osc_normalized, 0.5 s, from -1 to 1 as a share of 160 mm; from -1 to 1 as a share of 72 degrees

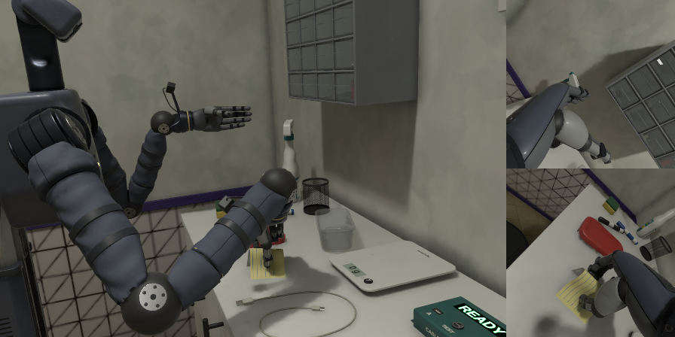R 460 -186 880, 2 1 -100, 7 100 1, 29, tips 16 26 124, 23 71 125, 6 70 124, -10 42 57, -22 41 52. L 522 177 1175, 74 -67 2, -67 -74 4, 96, tips 15 12 123, 21 -106 124, 4 -106 125, -13 -107 122, -28 -104 102. Camera 202 -1037 1300, 27 93 -23, 95 -29 -7

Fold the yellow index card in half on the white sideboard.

[0.001, 0.000, 0.022, 0.000, 0.000, 0.000, 0.60, 0.000, 0.038, -0.006, 0.000, -0.027, -0.006, 0.000, -0.024, -0.006, 0.000, 0.004, 0.000, -0.004, 0.001, -0.005, 0.000, 0.000, 0.000, 0.000, 0.000, 0.000, -1.00, 0.000, 0.000, 0.000, 0.000, 0.000, 0.000, 0.000, 0.000, 0.000, 0.000, 0.000, 0.000, 0.000, 0.000, 0.000]
